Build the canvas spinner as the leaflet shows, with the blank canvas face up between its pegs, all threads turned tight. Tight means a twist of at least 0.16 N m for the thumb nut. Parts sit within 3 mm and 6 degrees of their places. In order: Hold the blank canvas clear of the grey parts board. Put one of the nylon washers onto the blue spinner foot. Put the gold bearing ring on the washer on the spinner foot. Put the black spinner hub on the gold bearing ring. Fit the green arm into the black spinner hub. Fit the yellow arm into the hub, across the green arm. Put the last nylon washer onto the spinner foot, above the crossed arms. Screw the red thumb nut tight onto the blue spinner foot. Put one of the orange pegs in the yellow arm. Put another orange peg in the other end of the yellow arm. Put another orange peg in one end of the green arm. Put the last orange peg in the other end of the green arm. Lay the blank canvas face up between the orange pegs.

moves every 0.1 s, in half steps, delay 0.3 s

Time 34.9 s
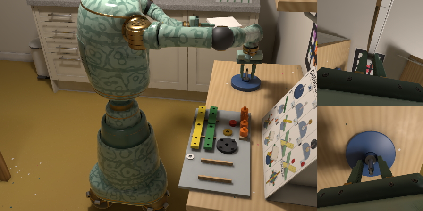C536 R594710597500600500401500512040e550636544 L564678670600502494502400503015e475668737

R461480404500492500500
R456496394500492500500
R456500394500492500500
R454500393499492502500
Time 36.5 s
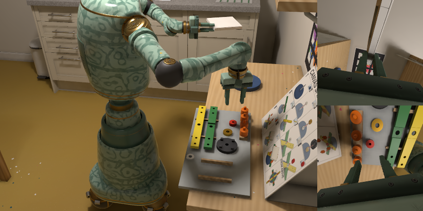C536 R562697520501600500400501491048e500638488 L564677670600502494502400503015e475668737

R485550462e480512498
R494536486498498499500
R497516495
hold
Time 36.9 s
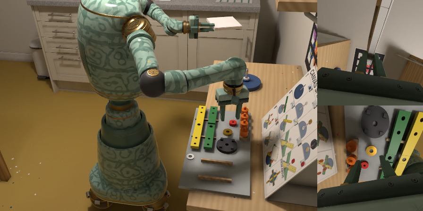C536 R556704505500600501401500487048e487645485 L564677670600502494502400503015e475668738

hold
hold
hold
R500516500
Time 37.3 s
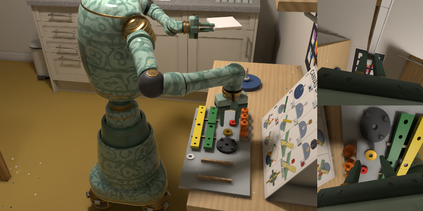C536 R555707503500600500401500486048e486646485 L564677670600502494502400503015e475668738

R497532501
R497540501
R497540501
R499534502e510492501
R499528502e508490501
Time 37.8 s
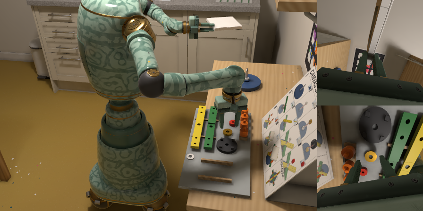C536 R555710503500600500401500486048e486646485 L564677670600502494502400503015e475668738

R500514500e506492500
R498506499
hold
R500498500500502500476
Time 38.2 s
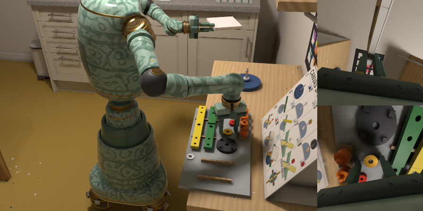C536 R555718504500600500401500486048e488645485 L564677670600502494502400503015e475668737

hold
R498498499500500500500
hold
hold
